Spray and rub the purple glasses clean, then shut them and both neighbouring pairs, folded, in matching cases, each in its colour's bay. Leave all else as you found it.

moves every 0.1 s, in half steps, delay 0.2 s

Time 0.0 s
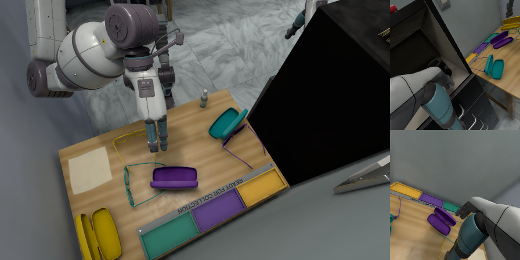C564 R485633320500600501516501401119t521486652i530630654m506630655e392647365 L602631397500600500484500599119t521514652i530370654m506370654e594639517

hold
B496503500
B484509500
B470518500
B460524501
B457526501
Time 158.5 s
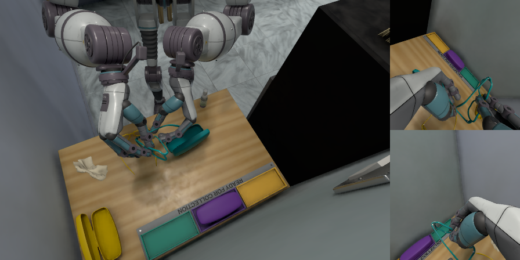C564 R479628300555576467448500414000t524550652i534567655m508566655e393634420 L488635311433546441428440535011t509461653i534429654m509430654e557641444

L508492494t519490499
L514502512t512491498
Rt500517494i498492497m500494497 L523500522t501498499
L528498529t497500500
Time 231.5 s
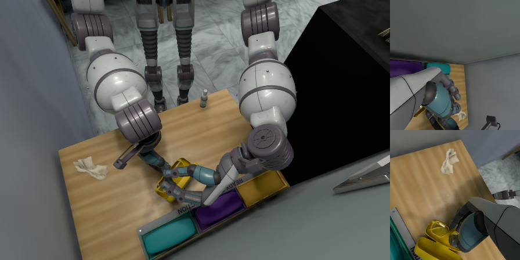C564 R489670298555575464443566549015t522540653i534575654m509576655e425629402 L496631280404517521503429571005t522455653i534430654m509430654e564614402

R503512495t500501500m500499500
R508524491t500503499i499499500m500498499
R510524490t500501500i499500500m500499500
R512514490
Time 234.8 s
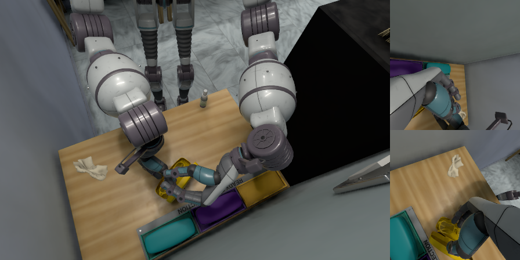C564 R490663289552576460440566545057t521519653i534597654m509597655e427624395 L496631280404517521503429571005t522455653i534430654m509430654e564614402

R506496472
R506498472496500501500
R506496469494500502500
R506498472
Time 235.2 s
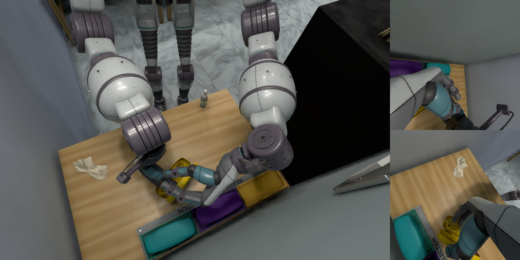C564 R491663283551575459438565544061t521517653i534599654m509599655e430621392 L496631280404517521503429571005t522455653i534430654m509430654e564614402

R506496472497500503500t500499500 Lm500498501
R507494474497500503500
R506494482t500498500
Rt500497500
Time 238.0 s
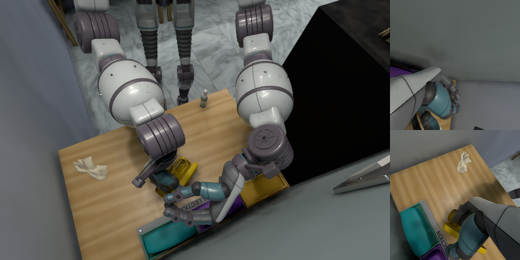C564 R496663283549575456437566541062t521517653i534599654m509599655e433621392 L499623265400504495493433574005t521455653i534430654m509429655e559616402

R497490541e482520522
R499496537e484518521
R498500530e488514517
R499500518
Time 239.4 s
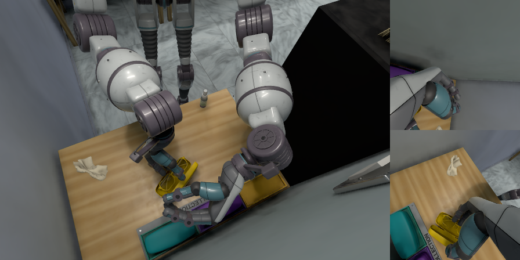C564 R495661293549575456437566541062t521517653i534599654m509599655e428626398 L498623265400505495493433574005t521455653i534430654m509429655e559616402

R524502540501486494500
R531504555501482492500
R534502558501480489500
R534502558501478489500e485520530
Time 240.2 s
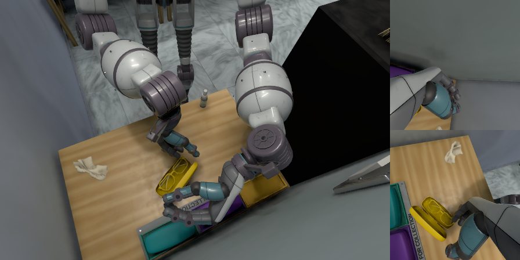C564 R508663314566569470437573527062t521517653i534599654m509599655e425634409 L498623265400505495493433574005t521455653i534430654m509429655e559616402

R515528516500496497500
R507518505
hold
hold
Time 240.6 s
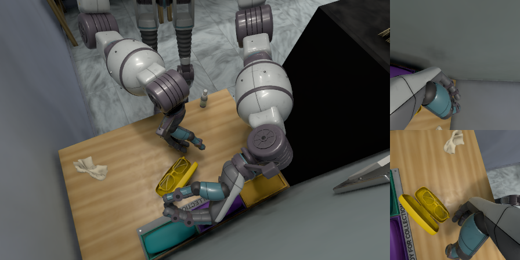C564 R511667317568568473437573525062t521517653i534599654m509599655e426636413 L498623265400505495493433574005t521455653i534430654m509429655e559616402

hold
R497506497
R497510493
R498508488
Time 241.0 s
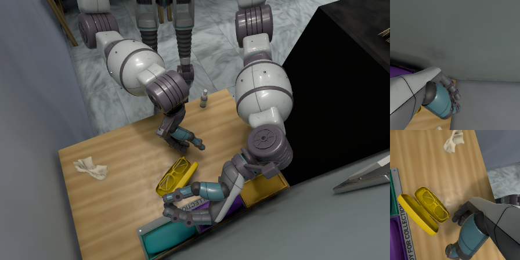C564 R510668317568568473437573525062t521517653i534599654m509599655e426636413 L498623265400505495493433574005t521455653i534430654m509429655e559616402

R498504488
R499500486
R500500487
R501498492
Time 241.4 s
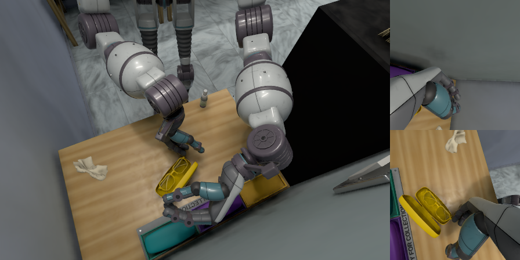C564 R510669314568568473437573525062t521517653i534599654m509599655e426635412 L498623265400505495493433574005t521455653i534430654m509429655e559616402

hold
R502494506
R503488513
R501482514
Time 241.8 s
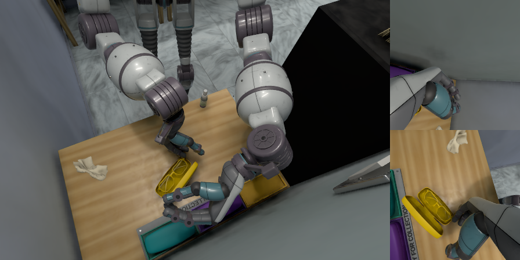C564 R510668314568568473437573525062t521517653i534599654m509599655e426635411 L498623265400505495493433574005t521455653i534430654m509429655e559616402

R500480510e493498498
R499486506
hold
hold
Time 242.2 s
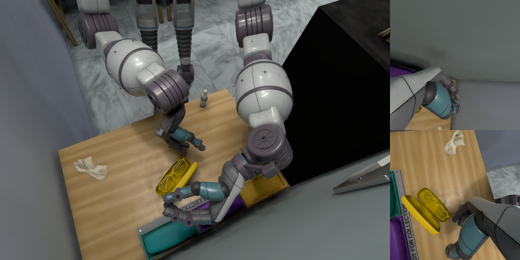C564 R510665316568568472437573525062t521517653i534599654m509599655e426635411 L498623265400505495493433574005t521455653i534430654m509429655e559616402

hold
R502498499
hold
hold
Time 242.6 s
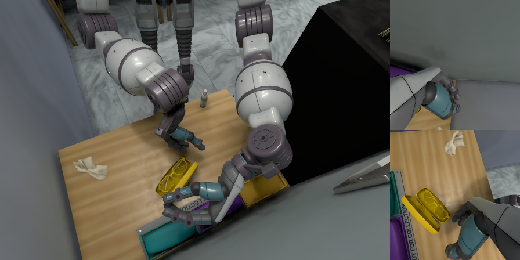C564 R510665316568568473437573525062t521517653i534599654m509599655e426635411 L498623265400505495493433574005t521455653i534430654m509429655e559616402

R502500499 L500500500
hold
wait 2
Rt500519500i496515500m497518500
Rt499521500i495507501m497520501
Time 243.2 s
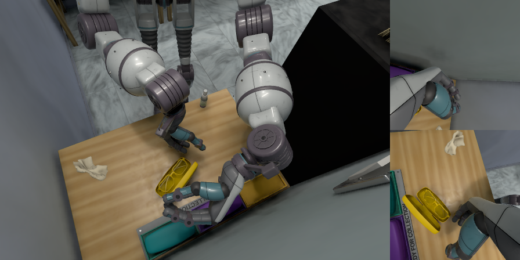C564 R511665316568568473437573525062t521517653i534599654m509599655e426635411 L498623265400505495493433574005t521455653i534430654m509429655e559616402

Rt500521500i496505501m498521500
Rt501513499i499502501m499516499
Ri500504501
Rt500504500i500505501
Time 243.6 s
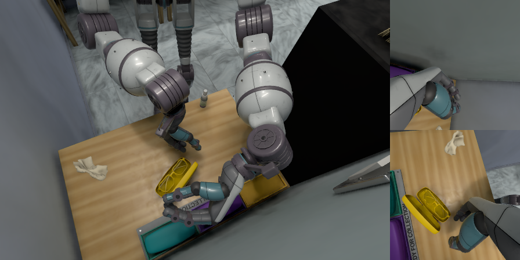C564 R510665316568568473437573525056t521542653i529610656m506627655e426635411 L498623265400505495493433574005t521455653i534430654m509429655e559616402

Ri500505500
Ri500507499
Ri500507499
hold
Ri500504500
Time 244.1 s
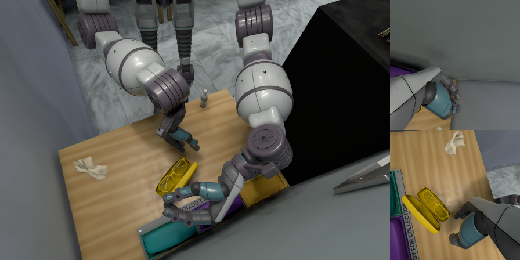C564 R510665316568568473437573525059t521545653i529618656m505630654e426635411 L498623265400505495493433574005t521455653i534430654m509429655e559616402

Ri500504500
Ri500505499
Ri500506498
R498500501
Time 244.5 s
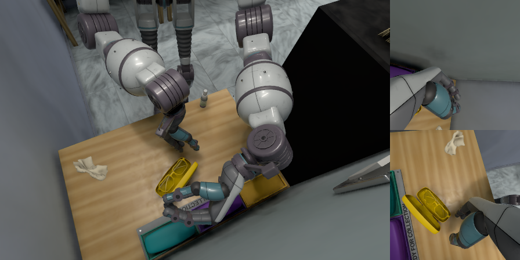C564 R510665316568568473437573525063t521545654i530626655m505630654e426635411 L498623265400505495493433574005t521455653i534430654m509429655e559616402

hold
hold
hold
R480494488497488500500
R461486475493474498500e448486477
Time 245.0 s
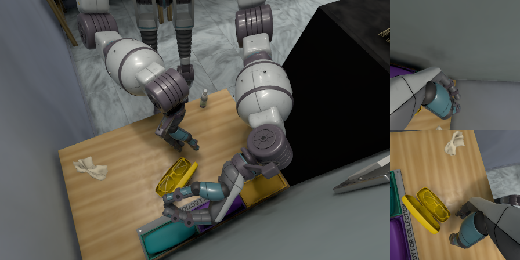C564 R510665316568568473437573525063t521545654i530627654m505630654e426635411 L498623265400505495493433574005t521455653i534430654m509429655e559616402

R440480461489460496500e417472464
R434480456485450494500e409468463
R436478456482446494500e415466468
R447484463481444495500
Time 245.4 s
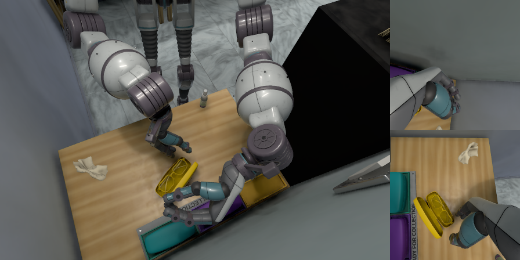C564 R498660308576564490435576498063t521545654i529627654m505630654e411630405 L498623265400505495493433574005t521455653i534430654m509429655e559616402

R456484464479446496500
R461488467479446496500
R466490471478446498500
R470490473476448499500
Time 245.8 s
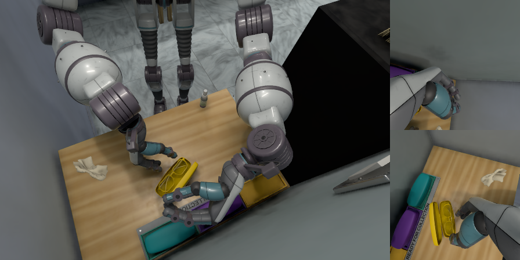C564 R490657302578562512446575462063t521545654i529627654m505630654e398623400 L498623265400505495493433574005t521455653i534430654m509429655e559616402

R474492474473448499500
R480492475473448499500
R484494480473450501500
R488494482473454501500
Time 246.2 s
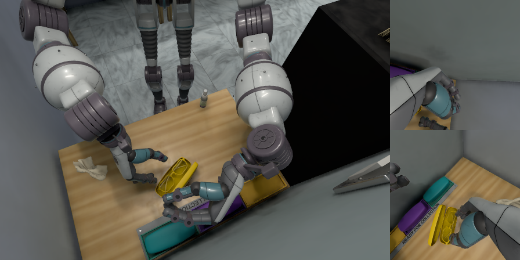C564 R485656298571565527464567435063t521545654i529627654m505630654e391618396 L498623265400505495493433574005t521455653i534430654m509429655e559616402

R491498489483472501500
hold
hold
hold
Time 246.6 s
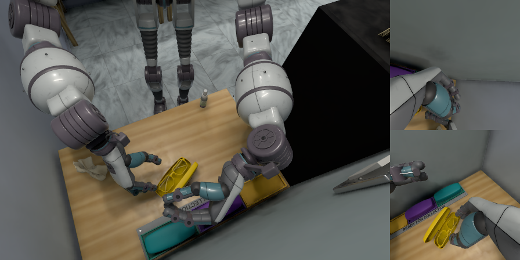C564 R482656296564569534480557421063t521545653i529628654m505630654e389615394 L498623265400505495493433574005t521455653i534430654m509429655e559616402

hold
R498498494487480500500
R494496487476460502500
R493496485470452504500
R496496488468452505500
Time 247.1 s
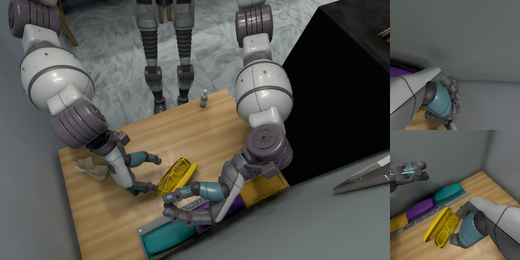C564 R482655295559573536491550414064t521545654i529628654m505630654e388614393 L498623265400505495493433574005t521455653i534430654m509429655e559616402

R498500491467454506500e484484490
R502498493468458505500e485486491
R502498496478474502500
R502500499493490501500
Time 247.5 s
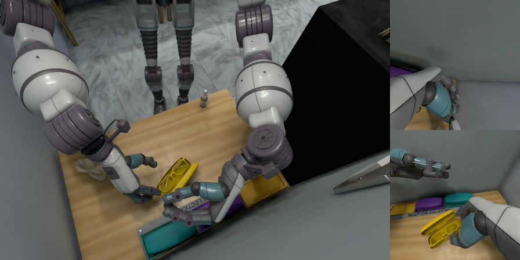C564 R481655293544582536517531407064t521545653i529628654m505630654e385610391 L498623265400505495493433574005t521455653i534430654m509429655e559616402

hold
hold
R504500499484482503500
R509502498469464507500
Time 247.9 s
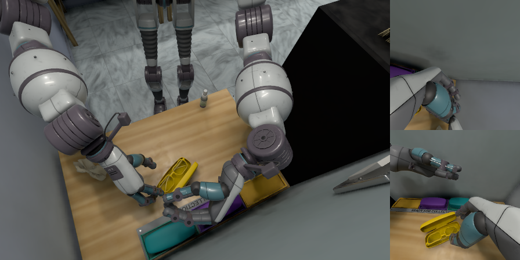C564 R481655292541585534525526407064t521545653i529628654m505630654e385610391 L498623265400505495493433574005t521455653i534430654m509429655e559616402

R513502500463458509500
R517504502463458509500
R522506505463458512500
R525506506465462510500
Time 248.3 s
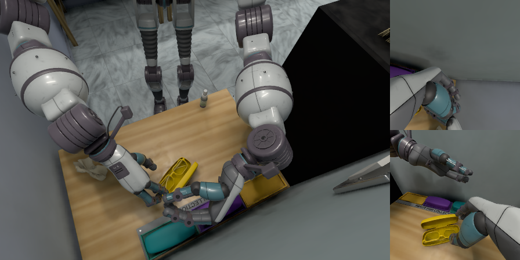C564 R483656292529593524547508412064t521545653i529628654m505630654e383609391 L498623265400505495493433574005t521455653i534430654m509429655e559616402

R517504505477476506500
R507502502
R500500500
hold
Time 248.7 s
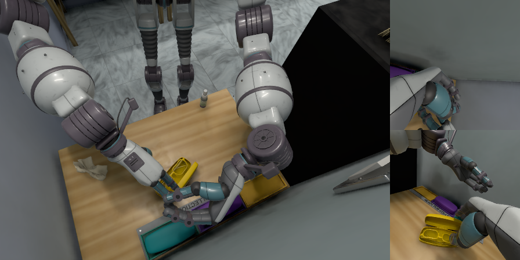C564 R486657292519598510565495425064t521545654i529628654m505630654e383609391 L498623265400504495493433574005t521455653i534430654m509429655e559616402

R503502500498498501500
R519506508484484505500
R537510514470472511500
R541514519470472511500
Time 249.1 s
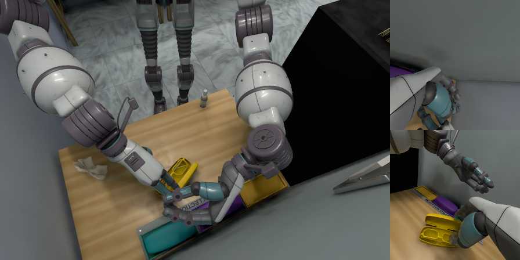C564 R487658292518598506569492428064t521545653i529628654m505630654e383609391 L498623265400505495493433574005t521455653i534430654m509429655e559616402

R534510514476478509500
R519506508488488504500
R505502503496496501500
hold
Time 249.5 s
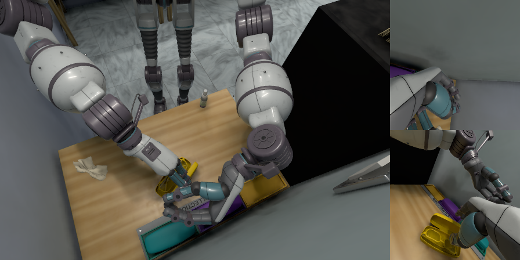C564 R494660295511599492580486442064t521545653i529628654m505630654e385611391 L498623265400504495493433574005t521455653i534430654m509429655e559616402

hold
hold
hold
R502500499e512514508
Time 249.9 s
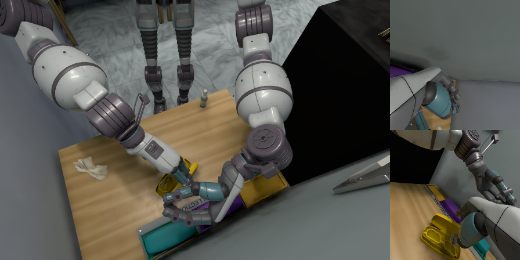C564 R494660295511599491580486442064t521545653i529628654m505630654e384611391 L498623265400505495493433574005t521455653i534430654m509429655e559616402

Re528532521
Re537542530
Re539542530
Re541540529
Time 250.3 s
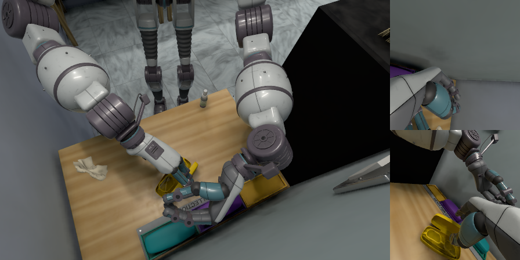C564 R494660295512599491580485442064t521545653i529628654m505630654e389616395 L498623265400505495493433574005t521455653i534430654m509429655e559616402

R498502501
hold
Re504502502
hold
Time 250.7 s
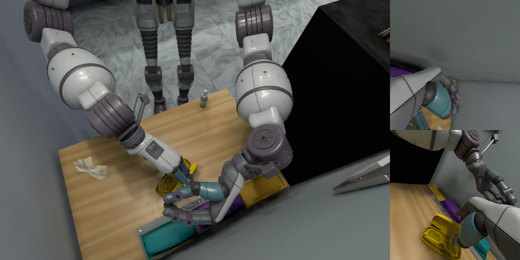C564 R494660295512599491580485442064t521545653i529628654m505630654e394621399 L498623265400504495493433574005t521455653i534430654m509429655e559616402

hold
R502500499
R504508499
R507518502503498500500
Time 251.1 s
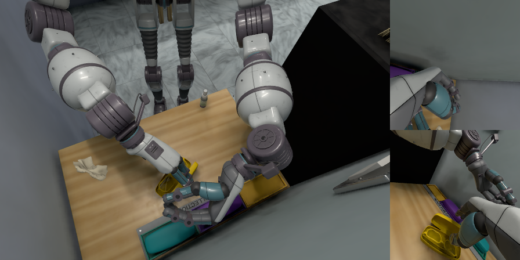C564 R494660295511599491580486442064t521545654i529628654m505630654e395622399 L498623265400504495493433574005t521455653i534430654m509429655e559616402

R504520505
R497516505
R488510510
R482506512
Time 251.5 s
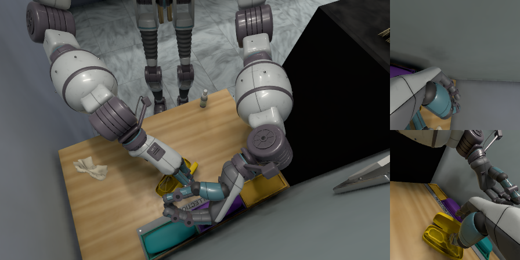C564 R494664296511599493581486442064t521545654i529628654m505630654e395622399 L498623265400505495493433574005t521455653i534430654m509429655e559616402

R480502514
R479504515
R477502516
R477502516i501502499
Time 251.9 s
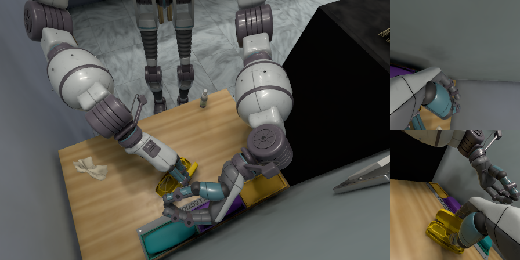C564 R491664298511599492581486443064t521545653i530628654m505631654e391623402 L498623265400505495493433574005t521455653i534430654m509429655e559616402

R475504517i501503499m501499501
R475508517i501505498m501497501
R480512514m502495502
R485514510i500502499m501492502
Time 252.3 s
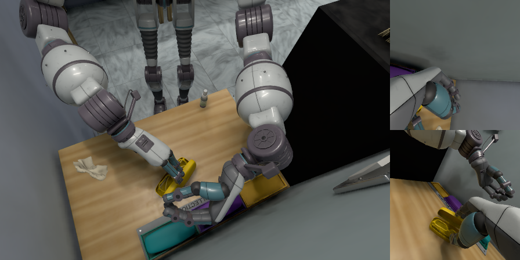C564 R485664302512599491580485443066t521545654i530629654m506633654e386623406 L498623265400505495493433574005t521455653i534430654m509429655e559616402

R492514506i500501500m501490502
Rm500491501
Rm499499500
Rm499505499
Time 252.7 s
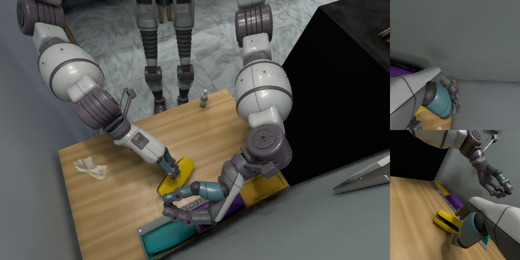C564 R484666303512599492581486443061t521545654i530629654m507623656e385624408 L498623265400505495493433574005t521455653i534430654m509429655e559616403

R502502499500500500500t500499500m499507499
R517514489497502497500
R535528477495502494500
R541538475495500494500t500501500
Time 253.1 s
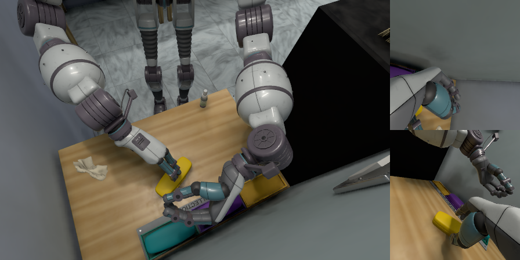C564 R486668301513599491580484442065t521544654i530630654m506629655e386624407 L498623265400505495493433574005t521455653i534430654m509429655e559616402

R532542479495500497500
R517544489
R506540498t500499500
R500526500499500498500t500498500
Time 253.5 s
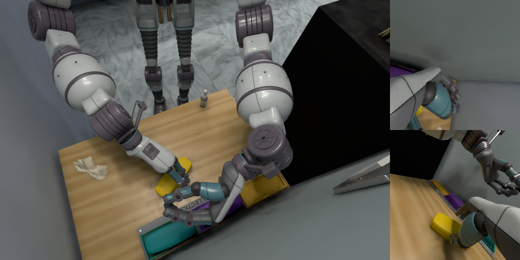C564 R492677298515598489580481442065t521545654i530630654m506630655e393626406 L498623265400505495493433574005t521455653i534430654m509429655e559616402

Rt500495500
Rt500498500
Rt500502499
Rt501505499
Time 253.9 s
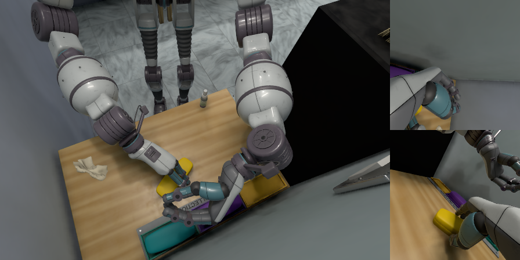C564 R492679298516598488580480443066t521543653i530630654m506630655e394627407 L498623265400505495493433574005t521455653i534430654m509429655e559616402

hold
Rt501504499
Rt500502499
Ri500502499m500494500
Rt501512497m500492501
